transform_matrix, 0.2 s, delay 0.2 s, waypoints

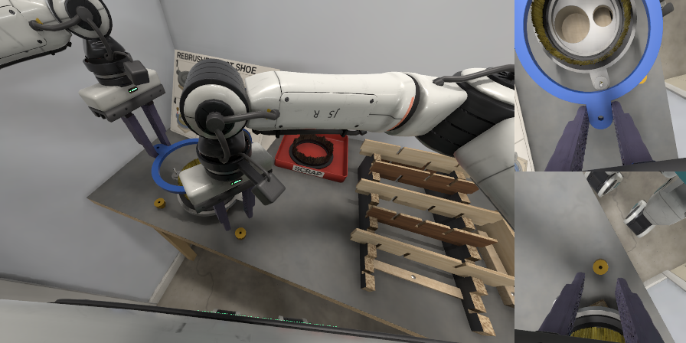R 310 64 104, 0 1 -100, -60 80 0, 42. L 460 289 153, 1 0 -100, -93 37 -1, 32. Base. Head 5 49. Camera 147 7 446, 65 6 -76, 9 -100 0
right matrix: -0.799 -0.601 -0.001 0.310 -0.601 0.799 0.006 0.064 -0.003 0.005 -1.000 0.104; gripper: 0.042
left matrix: -0.366 -0.930 0.007 0.460 -0.930 0.366 0.005 0.289 -0.007 -0.005 -1.000 0.153; gripper: 0.032
base: 0.000 0.000 0.000
head: 0.089 0.856

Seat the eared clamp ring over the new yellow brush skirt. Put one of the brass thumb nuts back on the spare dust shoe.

right matrix: -0.421 -0.907 0.000 0.308 -0.907 0.421 -0.001 0.063 0.000 0.000 -1.000 0.063
left matrix: -0.266 -0.964 -0.001 0.445 -0.964 0.266 -0.005 0.263 0.005 0.000 -1.000 0.126; gripper: 0.000
base: 0.000 0.000 0.001
head: 0.087 0.856
